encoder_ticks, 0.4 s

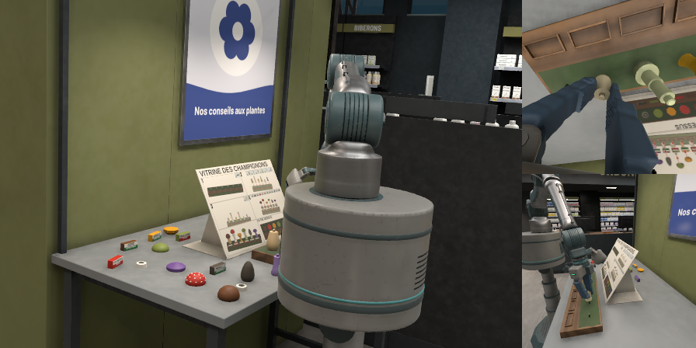R joints 67 68 74 14 32 -43, 325 -615 83, 16 -4 -99, 59 81 6, 21. Torso joints 423. Base. Camera -357 1223 569, 44 -88 -17, -89 -46 7
2811,2823,2892,2209,2416,1564,21,423,0,0,2048

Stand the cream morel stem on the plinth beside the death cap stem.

2816,2835,2880,2235,2424,1540,12,423,0,0,2048
